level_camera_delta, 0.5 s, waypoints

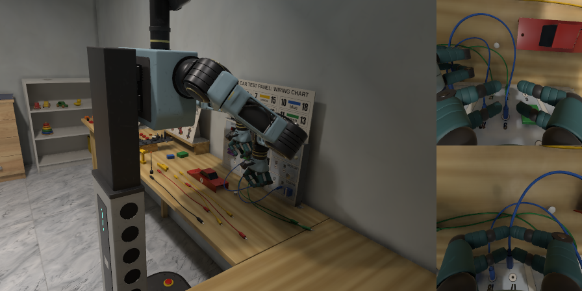R 182 526 1064, 0 100 -1, -58 0 81, 0, tips 19 -6 109, 19 7 110, -19 11 109, -19 -10 109. L 126 444 1190, 5 100 4, -63 0 78, 20, tips 19 18 109, 19 -18 109, -19 -18 109, -19 18 110. Base. Camera 593, 2 31 95, 100 -5 0

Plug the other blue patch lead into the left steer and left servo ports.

R522521524500499500500t500503498i500497498m500498499r500502499 L379491470494453504498t500500500i500501500m500500500r500498500 B500500500
